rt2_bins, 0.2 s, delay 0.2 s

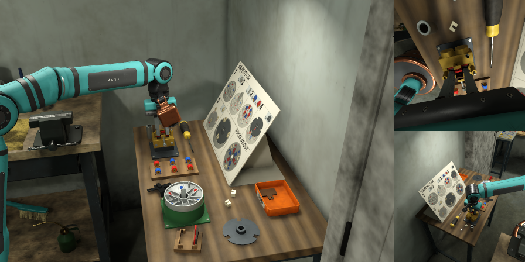R 562 466 79, 4 -14 -99, 97 23 0, 22. Camera 748 -791 826, -4 86 -51, 100 4 -2

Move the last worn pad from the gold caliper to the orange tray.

0 128 128 128 128 128 128 203
